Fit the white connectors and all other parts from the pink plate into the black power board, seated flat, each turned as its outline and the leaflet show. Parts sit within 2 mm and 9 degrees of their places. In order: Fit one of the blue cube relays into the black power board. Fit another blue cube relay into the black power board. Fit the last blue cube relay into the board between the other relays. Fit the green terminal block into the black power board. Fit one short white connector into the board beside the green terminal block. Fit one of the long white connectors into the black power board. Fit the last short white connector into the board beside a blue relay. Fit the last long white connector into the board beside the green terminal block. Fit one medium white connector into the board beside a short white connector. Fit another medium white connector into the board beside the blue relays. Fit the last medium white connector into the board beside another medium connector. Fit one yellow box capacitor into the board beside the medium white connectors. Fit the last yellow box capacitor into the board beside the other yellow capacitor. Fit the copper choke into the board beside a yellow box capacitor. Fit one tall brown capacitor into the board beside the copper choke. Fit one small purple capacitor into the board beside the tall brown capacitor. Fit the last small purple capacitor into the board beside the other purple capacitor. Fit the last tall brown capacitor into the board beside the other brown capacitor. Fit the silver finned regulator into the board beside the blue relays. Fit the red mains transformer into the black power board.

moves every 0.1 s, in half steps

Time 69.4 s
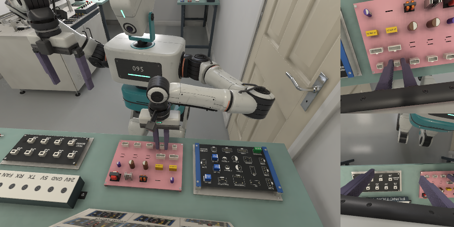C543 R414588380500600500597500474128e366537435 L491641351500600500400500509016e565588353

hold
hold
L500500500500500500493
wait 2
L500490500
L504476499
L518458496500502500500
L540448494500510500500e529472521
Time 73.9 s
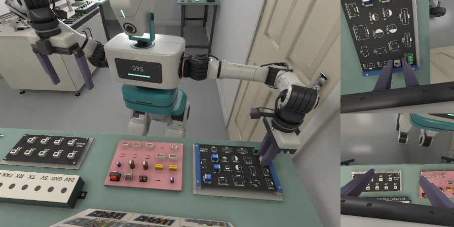C543 R414588380500600500597500474128e366537435 L579637334500600500509500600026e605594399

hold
L500496500
L500486500
L488480500
L460482502
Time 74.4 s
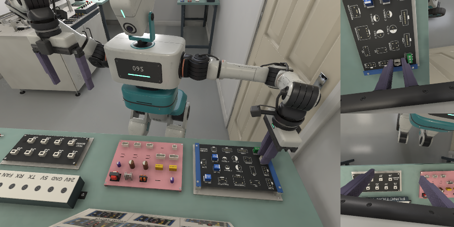C543 R414588380500600500597500474128e366537435 L578634334500600500509500600023e604594398

L431486504
L407490507
L393494508500500502500
L391498508
L389500508
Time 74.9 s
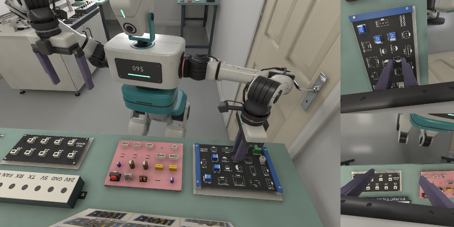C543 R414588380500600500597500474128e366537435 L553632335500600500509500600023e600593387

L389500508
L389500508e453490432
L389502507e449488433
L389502507e441486432
L389504508e436476438
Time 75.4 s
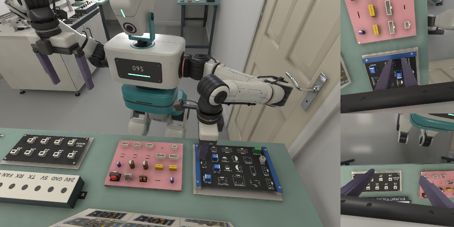C543 R414588380500600500597500474128e366537435 L523632338501600500509500600023e586591368

L396506509e438476445
L411510506e444474458
L435514503e455482470
L464518501e479496486
L486518501
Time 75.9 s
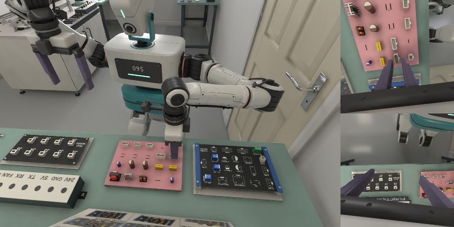C543 R414588380500600500597500474128e366537435 L502635340501600500508500600023e573586358

L496510501
hold
hold
L502512500
L502524498
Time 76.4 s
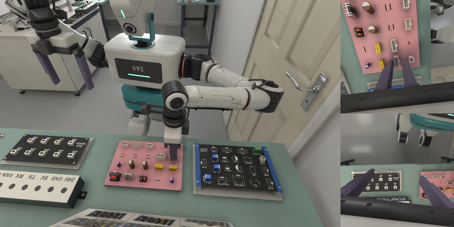C543 R414588380500600500597500474128e366537435 L502638340500600500509500600023e573587358

L500524498
L500516500
hold
hold
L500500500500500500486
hold
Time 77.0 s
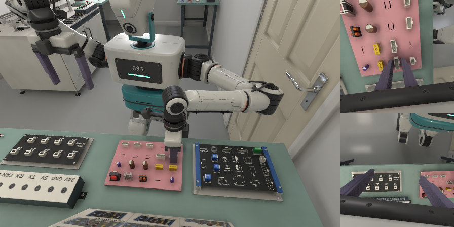C543 R414588380500600500597500474128e366537435 L502641339500600500509500600023e573588358

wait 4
L500500500500500500494
hold
hold
L500488500
L502474500
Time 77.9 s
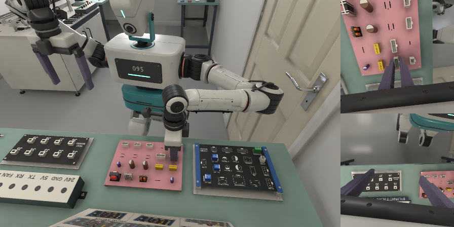C543 R414588380500600500597500474128e366537435 L502640340500600500509500600014e573588358

L519462502
L542458506
L573462509
L595470513
L605482513
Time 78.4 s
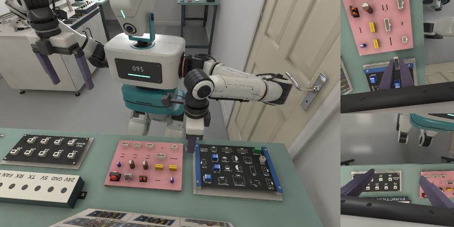C543 R414588380500600500597500474128e366537435 L519630342499600499509501600014e584587367

L609494512
L609500514
L607504515
L594506511
L575508509
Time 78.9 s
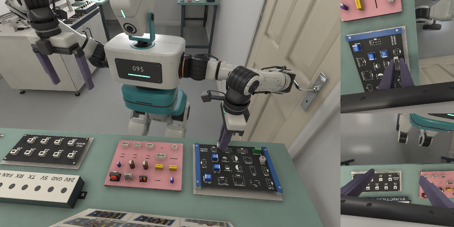C543 R414588380500600500597500474128e366537435 L547631345499600500509500600014e600592388

L546512505
L521516502
L506512501
hold
hold
hold
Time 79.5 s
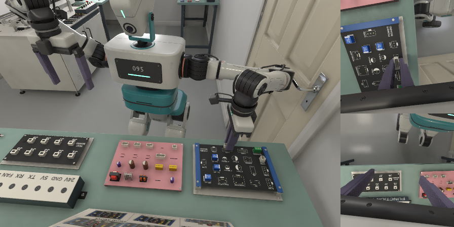C543 R414588380500600500597500474128e366537435 L551633345500600500509500600014e603593393

L498508500
L498516500
L500518500
L500516500
L500510498
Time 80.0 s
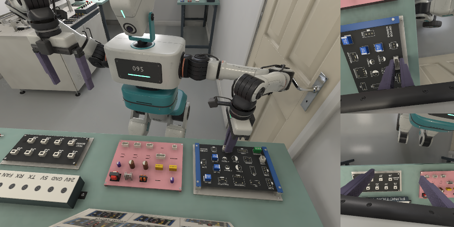C543 R414588380500600500597500474128e366537435 L551636345500600500509500600014e603593394

hold
hold
hold
L500500500500500500510
L500500500500500500507
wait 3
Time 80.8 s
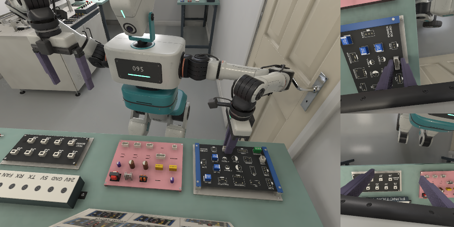C543 R414588380500600500597500474128e366537435 L551637345500600500509500600021e603593394

hold
L500494500
L500484500
L486480501
L460482504
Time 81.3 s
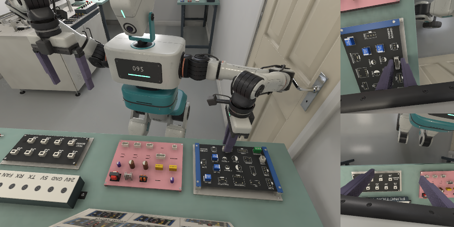C543 R414588380500600500597500474128e366537435 L549634345500600500509500600021e602593393

L432486508e476484452
L412492508e467480437
L400496510500500500504
L396498511
L396500511
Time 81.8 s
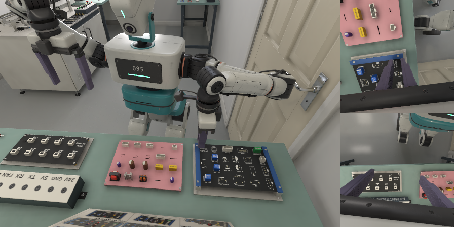C543 R414588380500600500597500474128e366537435 L524632348501600500509500600021e592588375

L398504511
L406508509
L422512508e446484454
L446516505e463494471
L472518502e481502486
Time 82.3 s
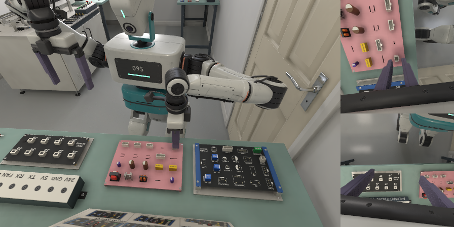C543 R414588380500600500597500474128e366537435 L503635350501600500508500600025e576585360

L490516500
L498508500
hold
hold
L500512500
L500524500
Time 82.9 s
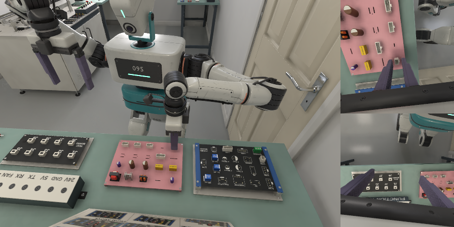C543 R414588380500600500597500474128e366537435 L503638351500600500509500600025e576586360

L500522500
L500514500
hold
L500502500
L500500500500500500484
hold
L500500500
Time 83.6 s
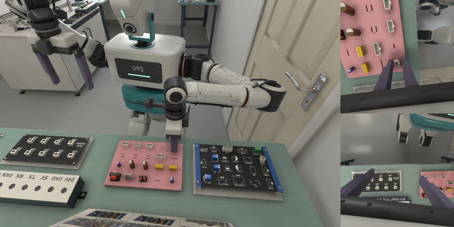C543 R414588380500600500597500474128e366537435 L503641351500600500509500600025e576588360

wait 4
L500500500500500500494
hold
hold
L500488500
L502476500
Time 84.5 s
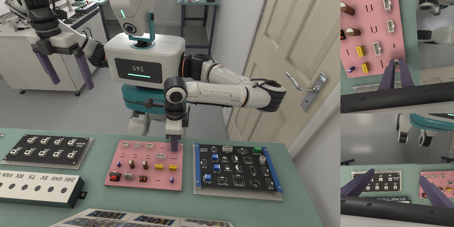C543 R414588380500600500597500474128e366537435 L503640351500600500509500600014e576587360

L518462498
L538452496
L568458492
L592470489
L606486488
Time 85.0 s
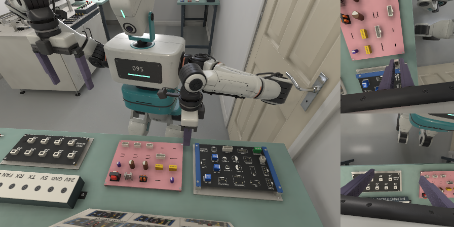C543 R414588380500600500597500474128e366537435 L516630349499600500509500600014e586586368

L606498490
L592506491
L574510491
L546514495
L522516498
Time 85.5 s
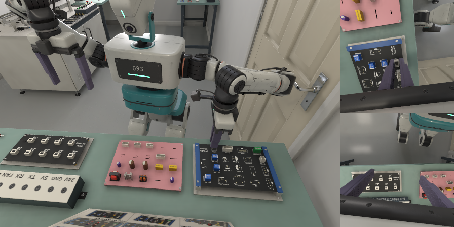C543 R414588380500600500597500474128e366537435 L538631346499600500509500600014e598591384

L506512499
hold
L500500500
hold
L500500500
L498508500
